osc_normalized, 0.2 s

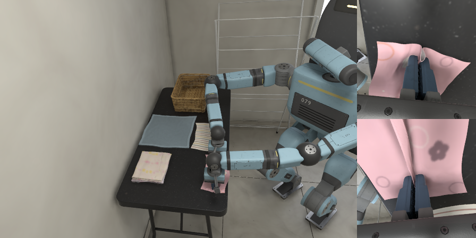R 615 -230 753, 0 0 -100, 70 -71 0, 3. L 755 -95 753, 0 0 -100, 70 -71 0, 2. Camera 1287 515 1783, -41 -69 -60, -82 57 -9

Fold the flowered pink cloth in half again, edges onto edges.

[0.007, 0.004, 0.000, 0.000, 0.000, 0.000, 0.87, 0.003, 0.005, 0.000, 0.000, 0.000, 0.000, 0.90]
